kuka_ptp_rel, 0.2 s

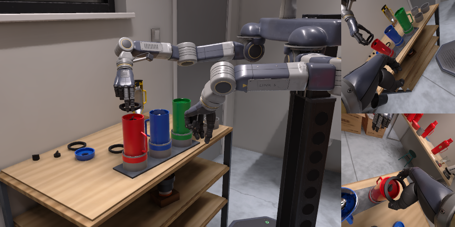R joints 0 89 -62 18 98 -84 -68, 654 -9 277, -2 0 -100, 9 100 0, 80, tips 15 -1 124, 24 94 125, 6 95 125, -10 42 56, -22 42 51. L joints 74 93 -92 92 125 -69 -62, 444 286 243, -1 1 -100, -29 96 2, 24, tips 15 -27 124, 24 -66 125, 6 -66 125, -10 -40 66, -21 -39 59. Torso joints 588. Base. Camera 697 1148 615, -16 -94 -31, -98 17 -1

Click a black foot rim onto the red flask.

R: PTP_REL {A1 -1.38, A2 -1.32, A3 0.25, A4 0.01, A5 -0.40, A6 0.64, A7 -2.84}
R: GRIP(65.1)
R: SET_thumb({thumb_x 1.0, thumb_y -0.7, thumb_z 1.1})
R: SET_index({index_x -0.7, index_y -1.0, index_z 0.8})
R: SET_ring({ring_x 0.1, ring_y 1.2, ring_z -0.1})
L: PTP_REL {A1 -0.02, A2 0.01, A3 -0.01, A4 0.05, A5 -0.02, A6 0.04, A7 0.05}
